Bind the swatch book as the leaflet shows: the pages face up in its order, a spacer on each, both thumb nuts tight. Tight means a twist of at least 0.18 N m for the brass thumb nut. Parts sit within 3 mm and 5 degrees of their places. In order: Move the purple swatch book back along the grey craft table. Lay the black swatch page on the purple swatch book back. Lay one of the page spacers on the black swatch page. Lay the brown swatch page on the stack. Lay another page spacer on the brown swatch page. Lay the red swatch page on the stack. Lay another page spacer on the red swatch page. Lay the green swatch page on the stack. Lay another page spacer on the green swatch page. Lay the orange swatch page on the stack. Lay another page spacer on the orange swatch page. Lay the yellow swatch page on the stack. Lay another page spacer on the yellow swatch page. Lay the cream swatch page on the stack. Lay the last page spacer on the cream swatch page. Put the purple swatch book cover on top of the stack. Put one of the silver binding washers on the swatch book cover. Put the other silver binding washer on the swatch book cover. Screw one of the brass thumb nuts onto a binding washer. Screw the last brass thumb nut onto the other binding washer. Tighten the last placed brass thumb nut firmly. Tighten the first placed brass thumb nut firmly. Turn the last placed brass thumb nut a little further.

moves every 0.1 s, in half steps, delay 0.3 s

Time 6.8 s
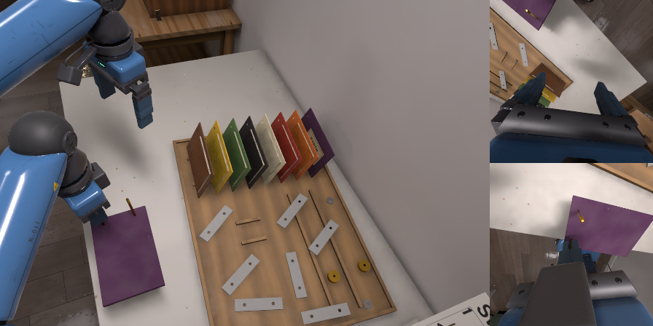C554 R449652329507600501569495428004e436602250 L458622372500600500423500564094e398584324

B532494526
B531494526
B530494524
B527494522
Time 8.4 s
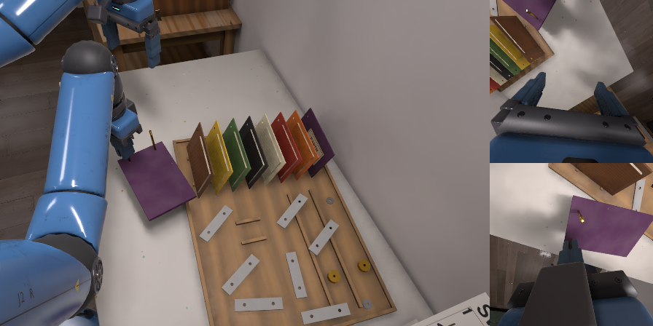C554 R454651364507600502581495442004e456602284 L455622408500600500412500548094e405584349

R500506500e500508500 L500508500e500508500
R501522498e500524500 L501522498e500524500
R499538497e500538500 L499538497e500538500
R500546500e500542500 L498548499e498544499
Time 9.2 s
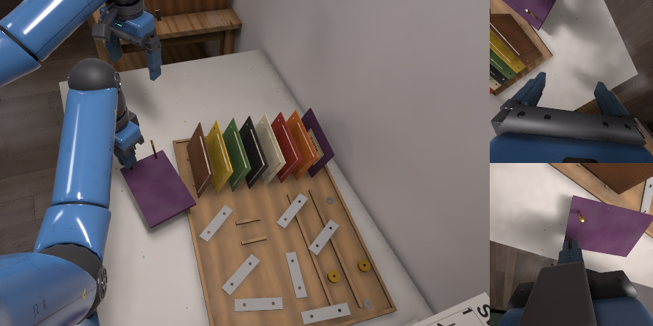C554 R454663364507600502581495442004e456612283 L455633408500600500412500548094e405594349

R501512498e499530502 Le501526503
hold
hold
R498500499 L499502497
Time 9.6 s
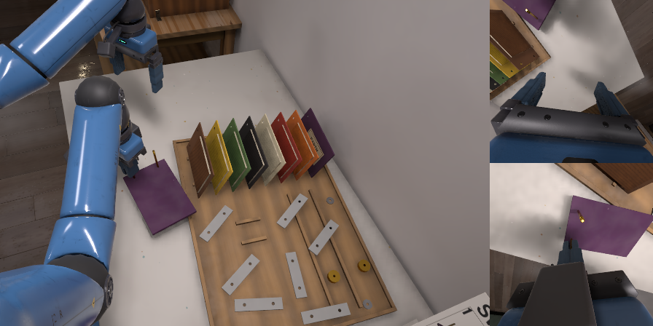C554 R454669364507600502581495442004e456620283 L455640408500600500412500548094e405602349

hold
hold
R488498511 L493506502492494497500
R471496522500502500500 L486514504485486495500
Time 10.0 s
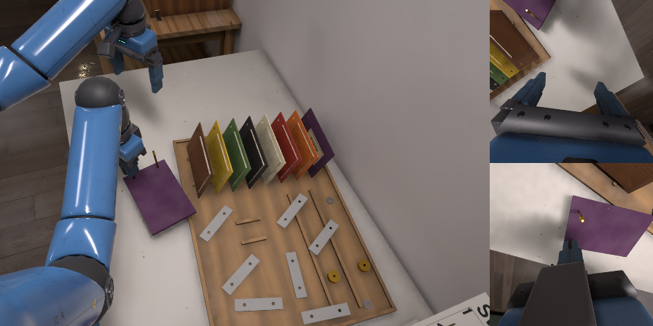C554 R454669364507600502581495442004e456620284 L455640408500600500412500548094e405602349

R458498536501502504500 L479520505480480491500
R448500545502502507500 L475522506476476489500
R443496548502502507500 L473520505474476491500
R442492543500500506500 L473518503474476491500
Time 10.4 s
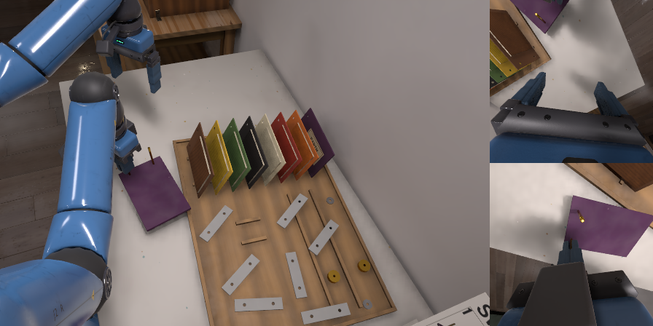C554 R448669368506600502581497441004e454618288 L452643408504599490408508539094e402601352

R442486539500498506500 L472516501474476489500
R441480534 L473516499474476489500
R446474532497498501500 L473516499474476491500
R450472527 L474514501474476491500
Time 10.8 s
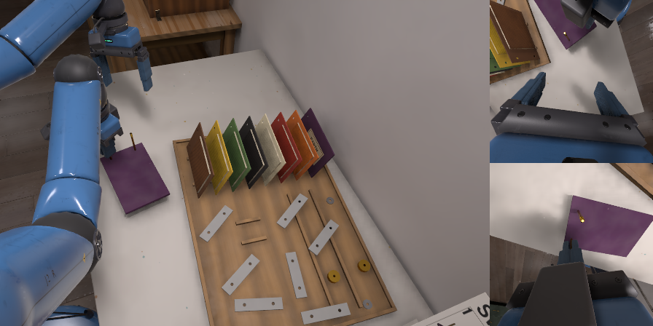C554 R437668377501600502581501441004e451614296 L447647409514596474404519521094e398600356

R469494517498498499500 L473514503474476491500
R490524505 L474514501475476491500
R500532500 L479510499480480491500
R501526498 L485506499486486493500
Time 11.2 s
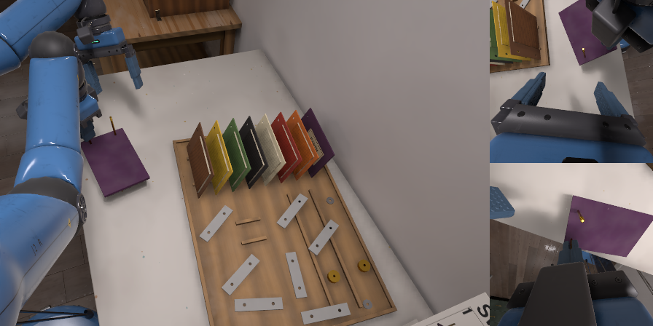C554 R425664384500600501582501442004e445605306 L440651410529586457405530495094e391598361

R501514498 L492504499492492497500
hold
hold
L500498500500500500500
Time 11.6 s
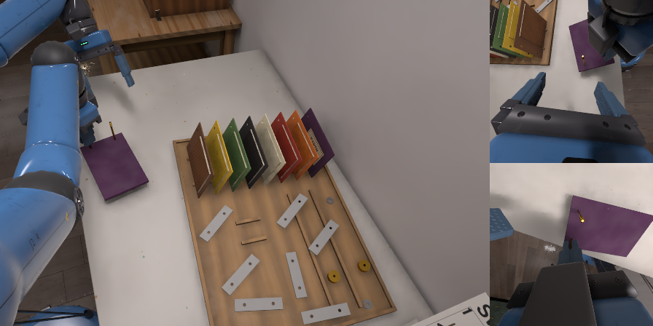C554 R425670384500600501582501442004e444605307 L437653410538579452408533480094e387598363

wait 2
R500512500
R500524500499500497500
R501526498
R500520500 L498500499
R500516500
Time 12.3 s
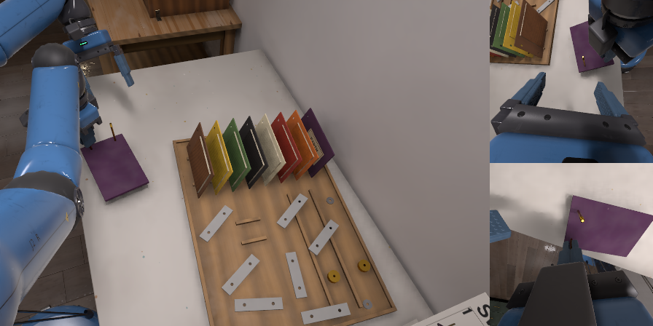C554 R425673384500600500582500442004e444605307 L437653410538579452408533480094e387598363

R501510498
R501504498
R501500498498502499500
hold
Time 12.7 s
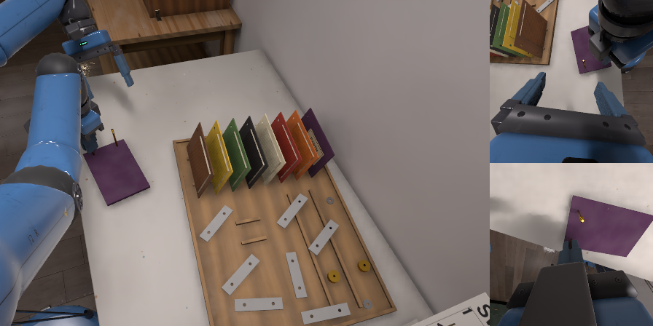C554 R425677384500600500582500442004e444604308 L437653410538579452408533480094e387598363

hold
R500500500500500500530
hold
hold
